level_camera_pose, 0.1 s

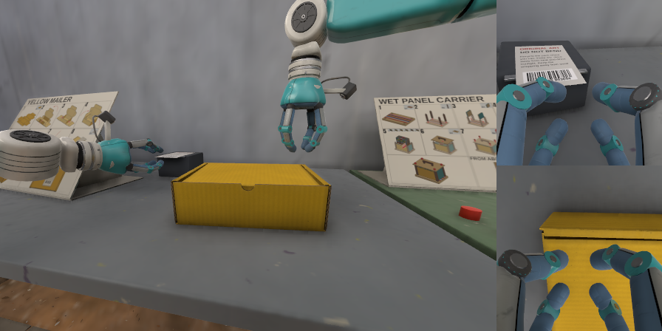R 109 31 354, 0 100 4, -76 3 -65, 30, tips 0 -21 123, 21 0 123, 0 22 123, -22 0 123. L -261 72 460, 51 15 85, 60 -77 -23, 34, tips 0 24 123, 24 0 123, 0 -23 123, -24 0 123. Base. Head 0 12. Camera 158, 0 21 98, 100 0 0
R527508339500600504424503435030t500500500i500500500m500500500r500500500 L435518365551515585560423477034t500500500i500500500m500500500r500500500 B500500500 E500500

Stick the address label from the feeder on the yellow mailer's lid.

Rr499500500 L433520370536517592567427487034
